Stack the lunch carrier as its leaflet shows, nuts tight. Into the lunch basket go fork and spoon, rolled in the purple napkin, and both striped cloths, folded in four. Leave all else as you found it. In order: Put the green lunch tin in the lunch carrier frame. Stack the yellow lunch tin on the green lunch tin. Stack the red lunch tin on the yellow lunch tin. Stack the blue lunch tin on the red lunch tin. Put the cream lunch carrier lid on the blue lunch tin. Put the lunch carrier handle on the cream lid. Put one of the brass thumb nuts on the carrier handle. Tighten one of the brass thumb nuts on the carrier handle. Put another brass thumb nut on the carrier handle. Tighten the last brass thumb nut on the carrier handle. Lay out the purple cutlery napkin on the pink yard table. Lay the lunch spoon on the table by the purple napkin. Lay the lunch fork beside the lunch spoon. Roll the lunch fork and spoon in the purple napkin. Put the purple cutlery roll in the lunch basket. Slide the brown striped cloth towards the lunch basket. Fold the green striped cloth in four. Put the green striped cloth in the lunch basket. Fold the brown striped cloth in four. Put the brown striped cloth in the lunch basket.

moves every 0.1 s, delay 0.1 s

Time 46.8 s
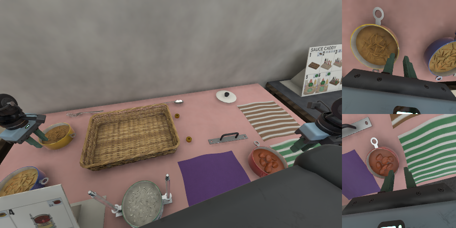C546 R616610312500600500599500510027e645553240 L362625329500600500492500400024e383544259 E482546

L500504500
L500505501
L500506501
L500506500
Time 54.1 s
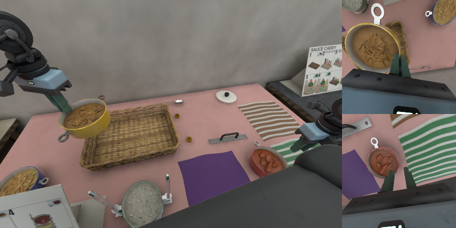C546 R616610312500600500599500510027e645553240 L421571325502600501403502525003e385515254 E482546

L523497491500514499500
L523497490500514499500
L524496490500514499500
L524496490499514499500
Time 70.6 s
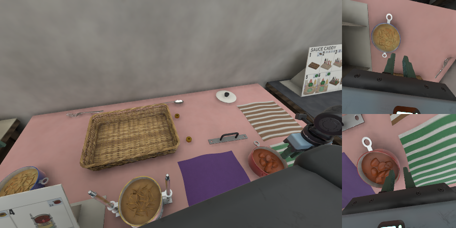C546 R616624313501600500599499510024e645553243 L361597305500600500485500599021e364534228 E482546

L499522500
R500501500 L500516501
L500508500
hold
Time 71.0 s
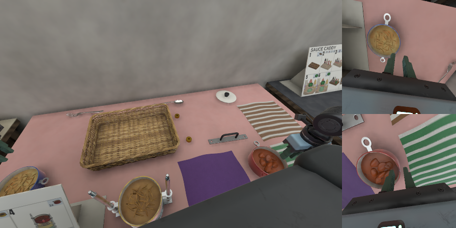C546 R616625313501600500599499510024e645553243 L361606305500600500485500599021e364537228 E482546

hold
hold
R500501500
R500502500
R501504500
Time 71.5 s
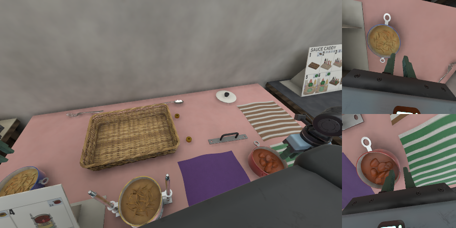C546 R616625313501600500599499510024e645553243 L361606305500600500485500599021e364538228 E482546

R501505500
R500506501500500501500
R499506501
R500505500
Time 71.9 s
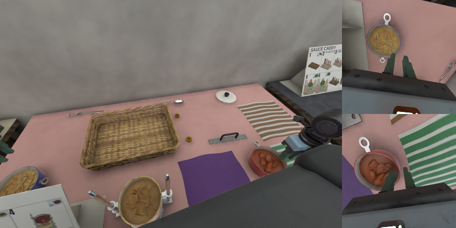C546 R616627313500600500599500510024e645553244 L361606305500600500485500599021e364538228 E482546

R500505500
R500506500
R500505500
R500503500
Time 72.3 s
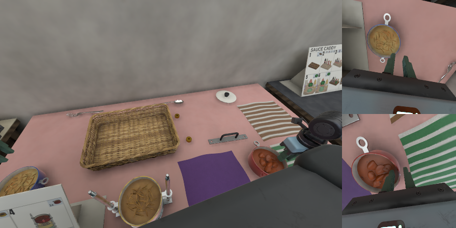C546 R616630313500600500599500510024e645552245 L361606305500600500485500599021e364538228 E482546

R500502500
hold
hold
R500500500500500500476
hold
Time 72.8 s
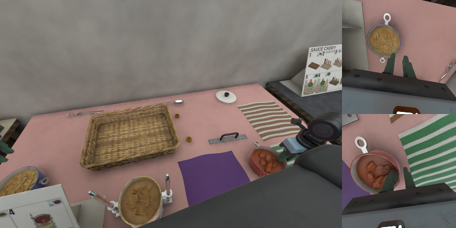C546 R616631313500600500599500510024e645552245 L361606305500600500485500599021e364538228 E482546

hold
hold
hold
hold
R500497500
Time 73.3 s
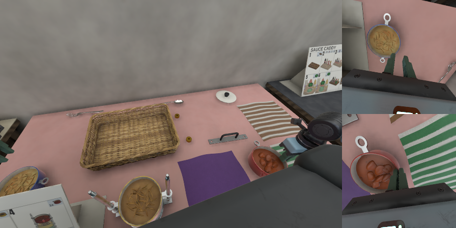C546 R616631313500600500599500510003e645552245 L361606305500600500485500599021e364538228 E482546

R500494500
R500489500
R500485500e500503494
R499483500e500504494
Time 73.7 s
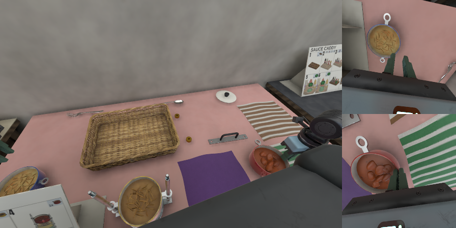C546 R616628313500600500599500510003e645552244 L361606305500600500485500599021e364538228 E482546

R499483500
R500484500
R500485500
R500488500
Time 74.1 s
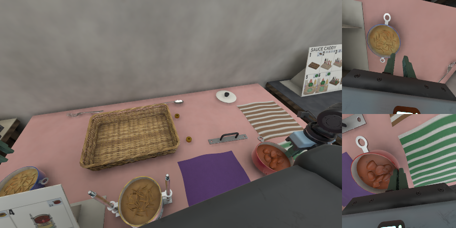C546 R616621313500600500599500510003e645553242 L361606305500600500485500599021e364538228 E482546

R500493499
R499496500
R499498500
hold
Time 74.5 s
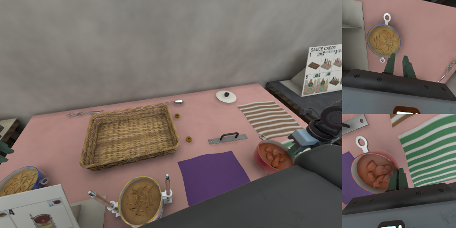C546 R616618313500600500599500510003e645553242 L361606305500600500485500599021e364538228 E482546

hold
R497493500
R494487500499499501500
R492480501499498501500
R490475502500498501500e500501503
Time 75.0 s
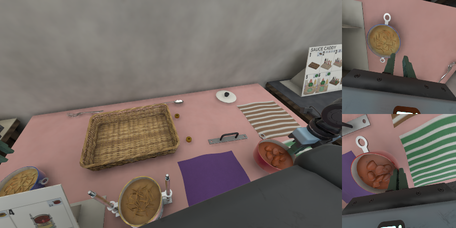C546 R615615313500600500599500511003e645552242 L361606305500600500485500599021e364538228 E482546

R487472502500497502500e499502507
R487470502499497502500e500499509
R486470501499497501500e500498510
R484472501499496501500e499499513
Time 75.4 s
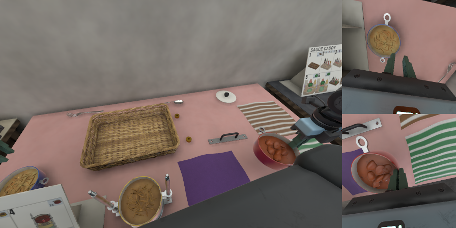C546 R610604314499600499599502515003e645552245 L361606305500600500485500599021e364538228 E482546

R481475502500494501500e499496515
R477479503500492501500
R473483503500490501500
R471486503500489501500
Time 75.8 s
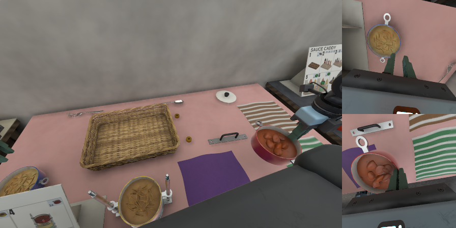C546 R601593315498600499597502524003e645550252 L361606305500600500485500599021e364538228 E482546

R470487503500489501500
R471486503500489501500
R471486503500489501500
R470486503499489501500
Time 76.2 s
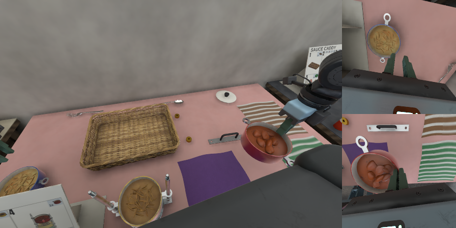C546 R589587316498600499592502540003e643546262 L361606305500600500485500599021e364538228 E482546

R470486504499489501500
R470487504500489500500
R470487503500489500500
R470486503500489501500
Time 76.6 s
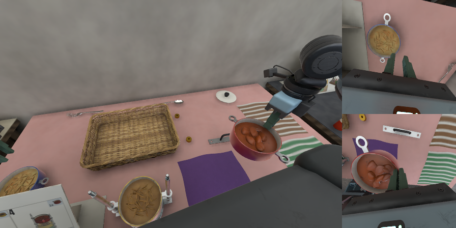C546 R575582318499600498584502555003e638540275 L361606305500600500485500599021e364538228 E482546

R470486503500489501500
R470486503500488501500e483482526
R470486503499488501500e481482524
R471486503499489501500e479484522
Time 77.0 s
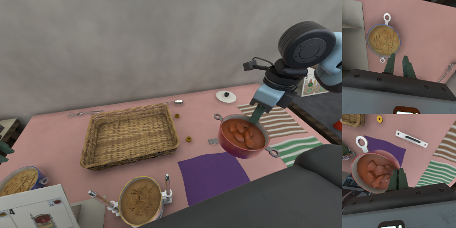C546 R562576320499600498573502569003e631534287 L360606305500600500485500599021e364538229 E482546

R471488503499489501500e477485522
R470486503500489501500
R470487502500489500500
R470488500500489500500
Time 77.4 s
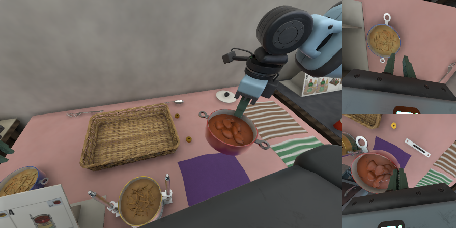C546 R549570321499600498560502580003e622526297 L361606305500600500485500599021e364538228 E482546

R470492497500489501500
R469495494499490501500
R469497492499490501500
R469498491500490501500e473490514
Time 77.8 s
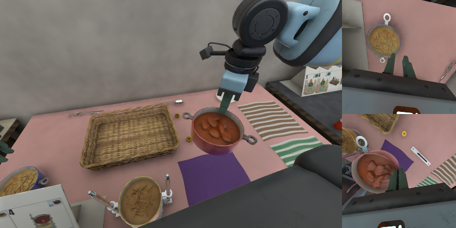C546 R535567320500600498546502589003e611522305 L361606305500600500485500599021e364538228 E482546

R469498491500490500500e472489513
R469497491499490500500e470491513
R469498491499490500500e471493512
R468496491500490501500e471492510
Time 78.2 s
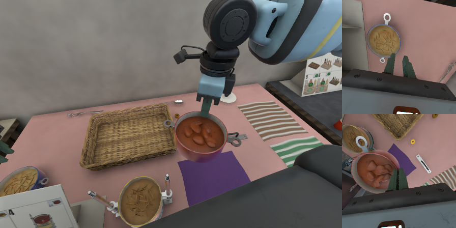C546 R522566316501600498532502595003e598517311 L361606305500600500485500599021e364538228 E482546

R469498491499490501500e469493509
R469498491499489500500e468496509
R469497491499490500500e466497508
R469499490499490500500e467496506
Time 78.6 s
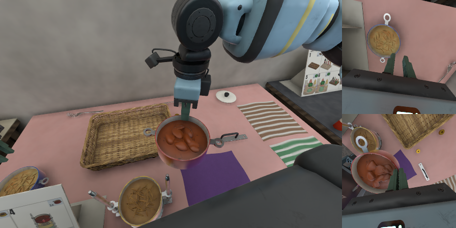C546 R507565312500600498516501599003e584514315 L361606305500600500485500599021e364538228 E482546

R469497491500490501500
R469498491499490501500
R469498491499490501500
R469497490499490500500
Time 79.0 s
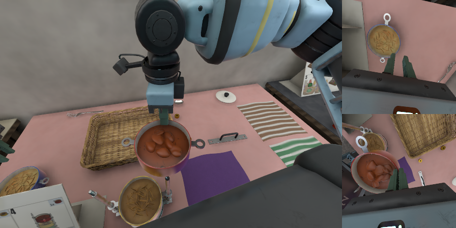C546 R493566309501600498501502600003e570514318 L361607305500600500485500599021e364538229 E482546

R471498488500490500500
R473499485500491500500 L500500500
R478501481499493500500e474497497
R482503477499494500500e477496495
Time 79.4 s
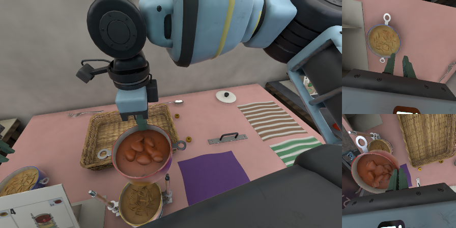C546 R480565303501600499486501599003e556513318 L361607305500600500485500599021e364538229 E482546

R486507476499495501500
R490511479499496500500
R493514486
R497517492
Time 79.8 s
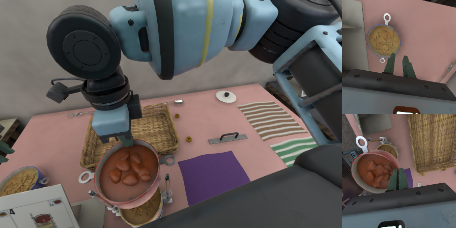C546 R474568294501600499478501598003e547513317 L361606305500600500485500599021e364538229 E482546

R500515496
R501510499
R501505499
hold
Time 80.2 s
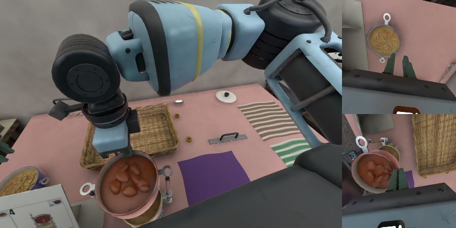C546 R473575291501600499478501597003e545516317 L361606305500600500485500599021e364538228 E482546

hold
R500499500
hold
R500501500499500499500
R500504499
R500505499499501500500
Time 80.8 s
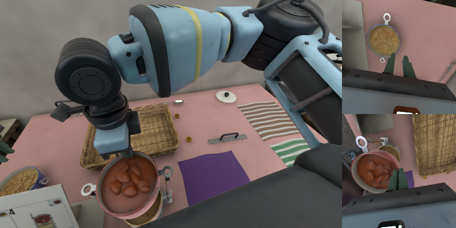C546 R473576291501600498478502597003e545517317 L361606305500600500485500599021e364538229 E482546

R500504499
R500504500
R500504500
R500504499
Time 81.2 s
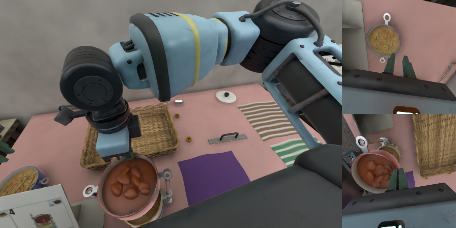C546 R473579291501600498479502598003e545518318 L361606305500600500485500599021e364538229 E482546

R500505499
R500505500
R500504500e499501500
R500504500e498499499
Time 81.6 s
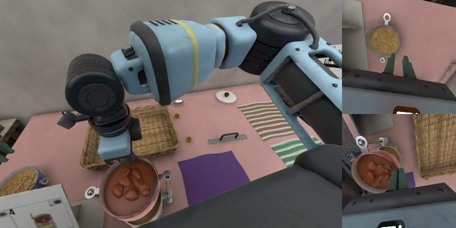C546 R473581291501600498479502598003e545519318 L361606305500600500485500599021e364538229 E482546

R500504499
R500504499
R500505500
R500505500
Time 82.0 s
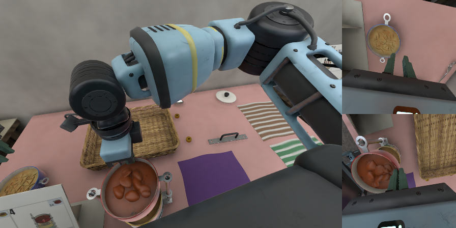C546 R473584291501600498479502598003e544520318 L361606305500600500485500599021e364538229 E482546

R500504500
R500504500
R500505499
R501505499
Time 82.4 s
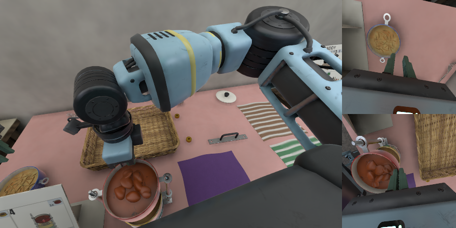C546 R473586291501600498479502598003e544521319 L361606305500600500485500599021e364538229 E482546

R501504499
R500504500
R500504500
R500505500
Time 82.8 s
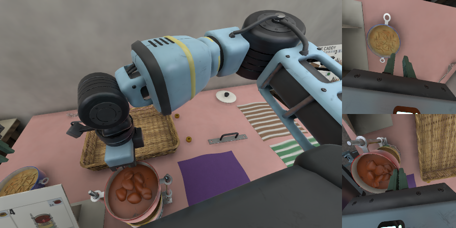C546 R473589291501600498479502598003e544523319 L361606305500600500485500599021e364538229 E482546

R500505500
R500504499
R500504499
R500505500
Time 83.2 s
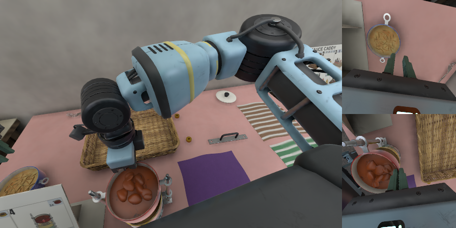C546 R473591291501600498479502598003e544524319 L361606305500600500485500599021e364538229 E482546

R500505500
R500504500
R500504499
R500504499
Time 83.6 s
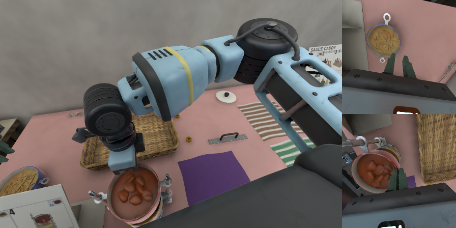C546 R473594291501600498479502598003e543525319 L361606305500600500485500599021e364538229 E482546

R500504499
R500504500
R500505500
R500505500
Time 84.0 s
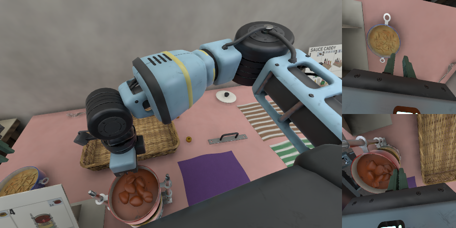C546 R473596291501600498479502598003e543527320 L361606305500600500485500599021e364538229 E482546

R500505500
R500504499
R500504499
R500504500e499500500
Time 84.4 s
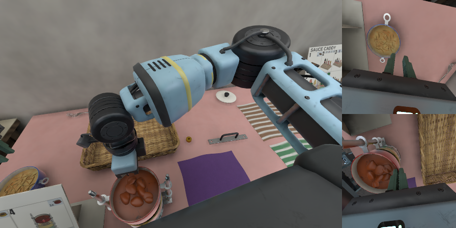C546 R473599291501600498479502598003e543528320 L361606305500600500485500599021e364538229 E482546

R500504500e499500500
R500504500e499502500
R501504499
R501505500
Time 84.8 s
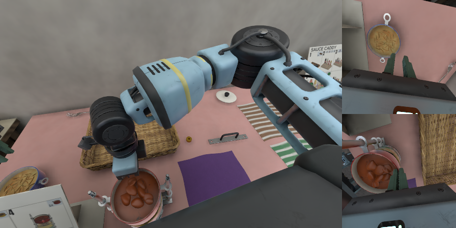C546 R473601291501600498479502598003e542529320 L361606305500600500485500599021e364538228 E482546

R500505500
R500504500
R500504499
R500505499
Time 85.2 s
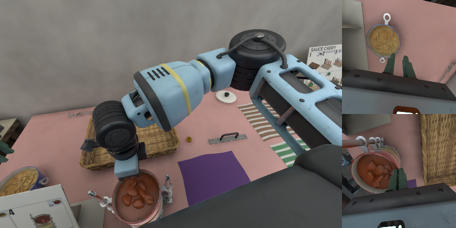C546 R473603291501600499478502598003e542530320 L361606305500600500485500599021e364538228 E482546

R500505500
R500504500
R500504500
R500505499
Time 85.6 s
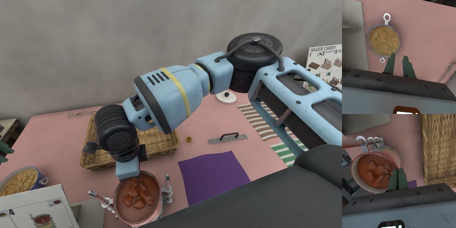C546 R473606291501600498478502598003e542532320 L361606305500600500485500599021e364538228 E482546

R500499500
hold
hold
hold
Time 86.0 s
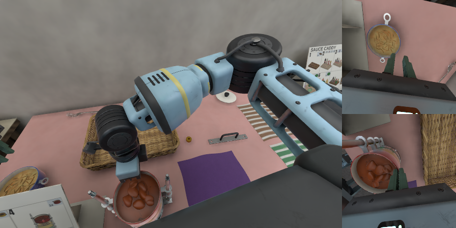C546 R473606291501600498478502598003e542532320 L361606305500600500485500599021e364538228 E482546

hold
hold
R501500499500500500515
hold
hold
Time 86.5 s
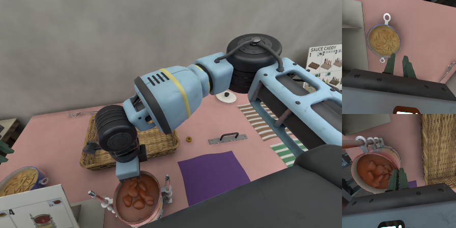C546 R473606291501600499478502598012e542532320 L361606305500600500485500599021e364538228 E482546

hold
hold
hold
R500492500
R500483500
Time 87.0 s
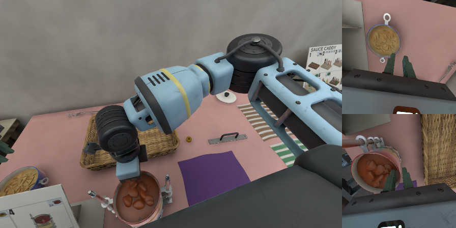C546 R473606291501600498479502598018e542532320 L361606305500600500485500599021e364538228 E482546

R500474502
R500469504
R501467510
R502468517e509483498
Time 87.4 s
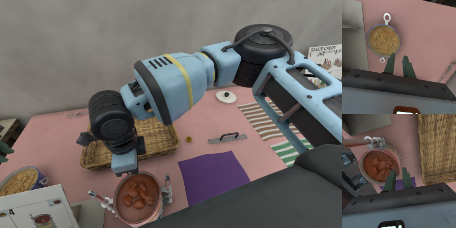C546 R473595292501600498479502598018e543527320 L361606305500600500485500599021e364538228 E482546

R502470524e512485499
R503473529e512488499
R505476531
R508479530500501500504
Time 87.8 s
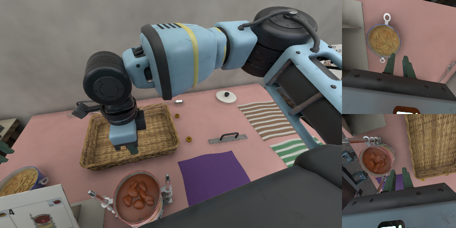C546 R474582302501600498479502598018e549521319 L361606305500600500485500599021e364538228 E482546

R514488527500506499500
R520494524501511500509
R525500523501514500500
R527503522500515500504
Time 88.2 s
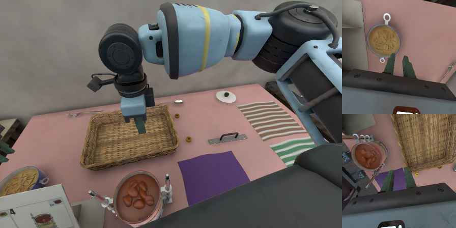C546 R480576314501600498487502599027e557519320 L361607305500600500485500599021e364538229 E482546

R528504521500515500500e528501500
R528504521500515500504e529501499
R528503521501515500500e527501498
R528504521501514500504e525504498
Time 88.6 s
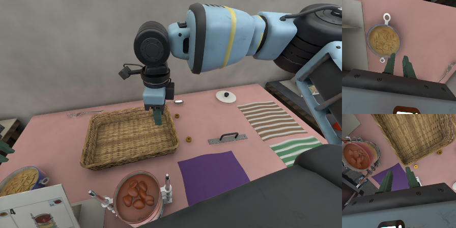C546 R492577323500600498510502599035e569520320 L361606305500600500485500599021e364538229 E482546

R527503522501514500500e524503497
R528505522500515500504e523502496
R527504522500515500500
R526504521500514500500
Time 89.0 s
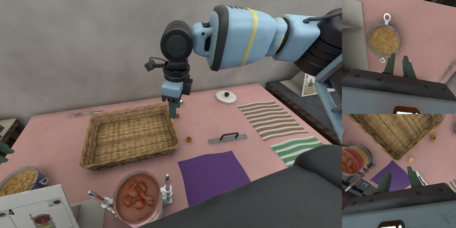C546 R505579333500600499532501595043e581521319 L361606305500600500485500599021e364538228 E482546

R525508520500514500500
R522509521500515500500
R521510521500515500500
R520511520500514499503
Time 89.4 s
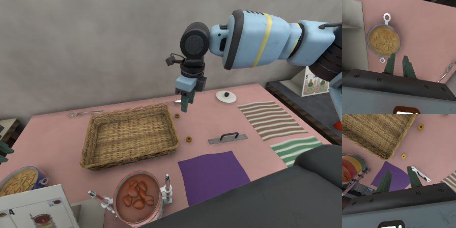C546 R516582342499600499553501585043e589524317 L361606305500600500485500599021e364538228 E482546

R520511520500514499500
R520511521500515500500e510505497
R520511521501515500500e509503497
R520511521501514500500e507504498
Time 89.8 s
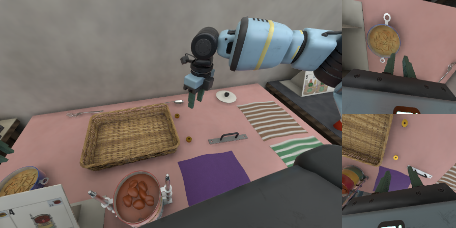C546 R525587351500600499570501571046e594527316 L361606305500600500485500599021e364538228 E482546

R520511520500514500500
R520511521500515500503
R520513520500515500500
R520511520500514500500
